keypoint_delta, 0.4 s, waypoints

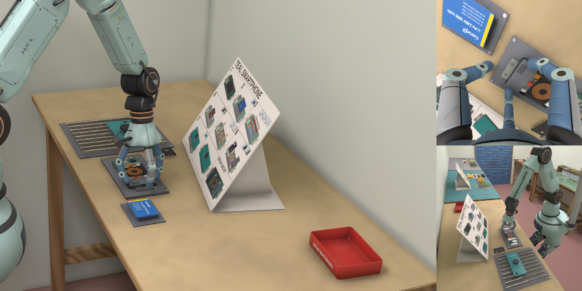R -128 871 1650, 9 98 -19, -39 20 90, 68, tips 0 -39 146, 38 21 147, -37 20 147. Base. Camera 907, 3 42 91, 100 -7 0

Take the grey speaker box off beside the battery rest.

R500499502491506521506496485t500506498i487494497m512494497 B499500500
